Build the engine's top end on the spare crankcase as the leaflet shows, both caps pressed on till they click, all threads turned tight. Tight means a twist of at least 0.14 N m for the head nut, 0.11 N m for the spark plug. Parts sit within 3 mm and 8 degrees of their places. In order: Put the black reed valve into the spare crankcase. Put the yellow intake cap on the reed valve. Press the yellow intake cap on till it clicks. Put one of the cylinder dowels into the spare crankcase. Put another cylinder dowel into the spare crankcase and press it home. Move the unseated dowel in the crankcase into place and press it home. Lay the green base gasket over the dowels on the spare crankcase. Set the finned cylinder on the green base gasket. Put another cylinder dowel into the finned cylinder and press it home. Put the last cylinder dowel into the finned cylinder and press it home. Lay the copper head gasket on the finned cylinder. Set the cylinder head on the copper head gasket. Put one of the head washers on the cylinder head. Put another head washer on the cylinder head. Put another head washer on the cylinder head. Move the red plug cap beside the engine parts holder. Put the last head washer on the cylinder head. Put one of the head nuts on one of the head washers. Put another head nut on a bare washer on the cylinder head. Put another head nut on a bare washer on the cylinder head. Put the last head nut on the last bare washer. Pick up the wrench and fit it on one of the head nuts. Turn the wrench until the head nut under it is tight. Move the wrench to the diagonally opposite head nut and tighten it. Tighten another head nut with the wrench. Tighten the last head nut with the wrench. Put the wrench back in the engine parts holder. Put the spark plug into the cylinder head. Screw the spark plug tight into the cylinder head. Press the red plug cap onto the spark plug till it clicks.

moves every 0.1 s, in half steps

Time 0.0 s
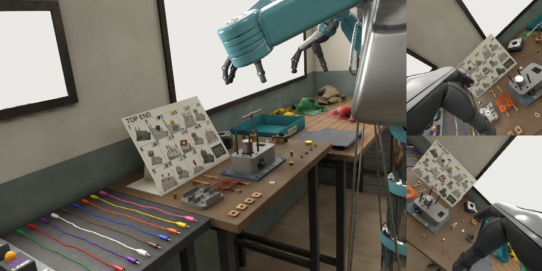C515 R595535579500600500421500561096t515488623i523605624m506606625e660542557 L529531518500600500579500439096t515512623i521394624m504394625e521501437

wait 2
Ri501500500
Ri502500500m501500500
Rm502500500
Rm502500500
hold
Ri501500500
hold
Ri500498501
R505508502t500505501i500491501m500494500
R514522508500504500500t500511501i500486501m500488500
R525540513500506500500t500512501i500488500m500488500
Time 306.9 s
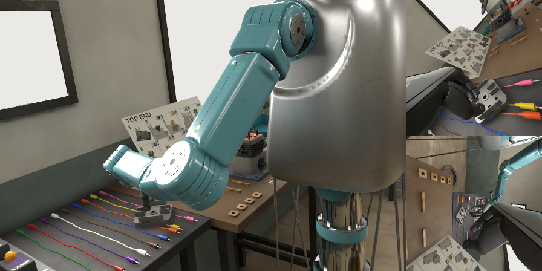C515 R505573536431571516477500403011t515528625i515565625m506544575e609538573 L450603476500598522500522402022t515472624i521435625m504435625e489552385

L513500545500510500500 B502502524
L513500545500510500500 B502502523
L514498543502510501500 B502503523
L514500543502508501500 B502503523
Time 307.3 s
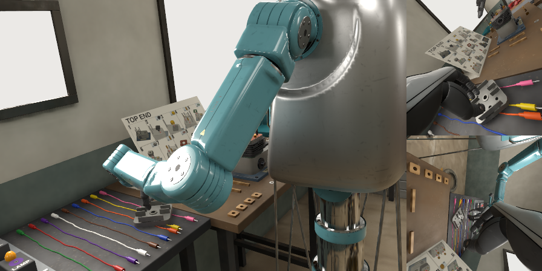C515 R498573530430571511484500401011t515528625i515565625m506544575e599538575 L450603476500597522500522403022t515472624i521435625m504435625e491554386

L512500542500508500500 B502502523
L513500541500510500500 B502502522
L511500540500510500500 B502502520
L510500537500508500500 B501502519
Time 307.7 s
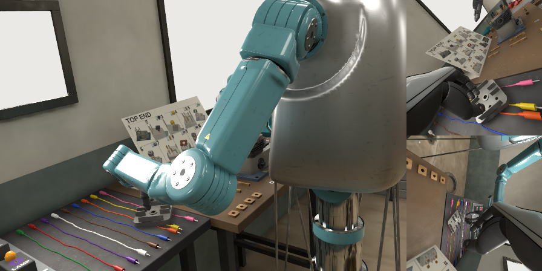C515 R492573525430571507490500400011t515528625i515565625m506544575e590538576 L450604476500597522500522403022t515472624i521435625m504435625e492556387

L509500535500508500500 B501502519
L510500531500506500500 B501501518
L509498530500506500500 B501501516
L508500527500506500500 B501501514
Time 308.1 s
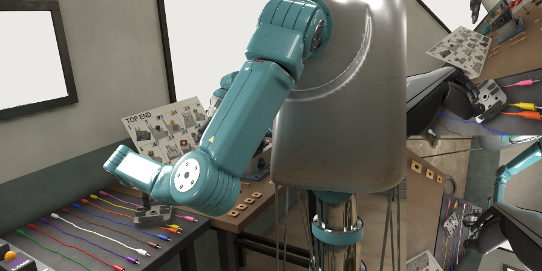C515 R488573520430571503496500400011t515528625i515565625m506544575e583538576 L450603476500597522501522403022t515472624i521435625m504435625e494557388

L507500525500506500500 B501501512
L506500520500504500500 B501501511
L505500518500504500500 B501501510
L504500515 B501501508
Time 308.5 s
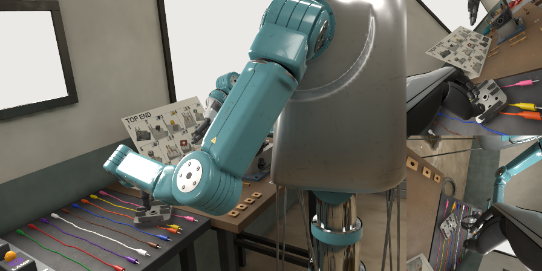C515 R485573516429571500499500400011t515528625i515565625m506544575e578538576 L450603476500597522501522403022t515472624i521435625m504435625e495557389

L501500512500502500500 B501501505
L501500507 B500501503
hold
hold
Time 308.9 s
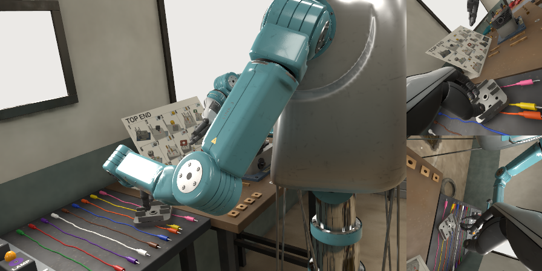C515 R484573515429571499500500400011t515528625i515565625m506544575e577538576 L450604476500597522501522403022t515472624i521435625m504435625e495557389

hold
hold
L500500500
hold
hold
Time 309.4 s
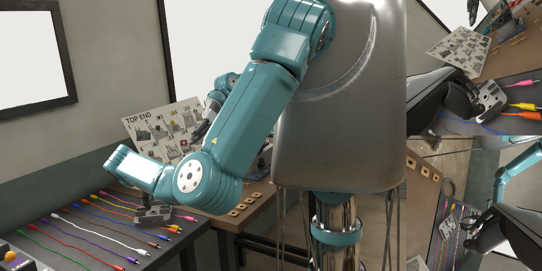C515 R484573515429571500500500400011t515528625i515565625m506544575e577538576 L450603476500597522501522403022t515472624i521435625m504435625e495558389

R485514494
R469528486
R451546476
R438558472
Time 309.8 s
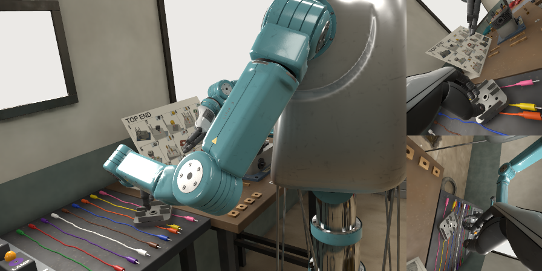C515 R477580512430571499501500400011t515528625i515565625m506544575e571541572 L450603476500598522501522402022t515472624i521435625m504435625e495558389

R429568468
R425572467
R424574464
R424572464 L500502500
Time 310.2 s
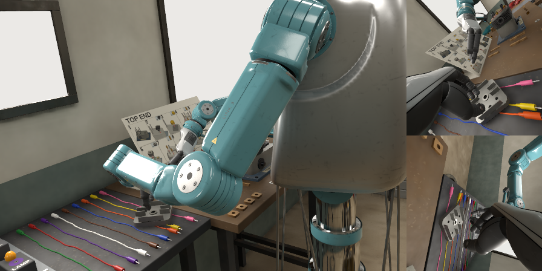C515 R461595505430571499501499400011t515528625i515565625m506544575e558547560 L450603476500598522501522402022t515472624i521435625m504435625e495558389

R431570467 L500512500
R441566474 L501524498
R463556484 L501528498
R484544493 L501526498
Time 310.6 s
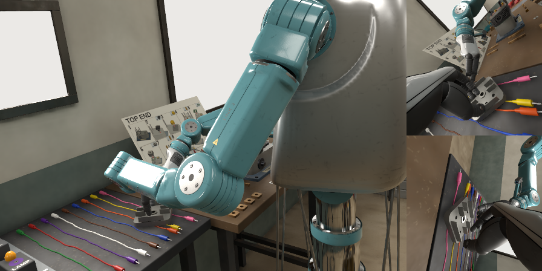C515 R451608500430571499501499400011t515528625i515565625m506544575e548551544 L450608476500597522501522403022t515472624i521435625m504435625e495558390

R496524498 L500516500
R499508502
L500500500
hold
hold
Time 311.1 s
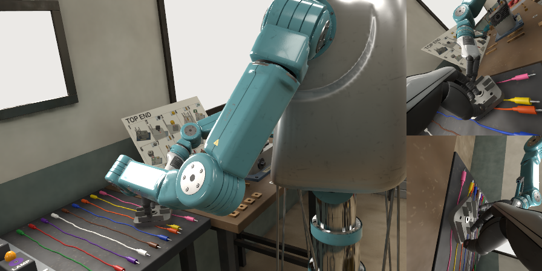C515 R451610500429571499501500400011t515528625i515565625m506544575e547551542 L450609476500597522501522403022t515472624i521435625m504435625e496559391

R500510500 L500512500
R498522499 L500522500
R499526497 L500526500
R499522497 L500524500
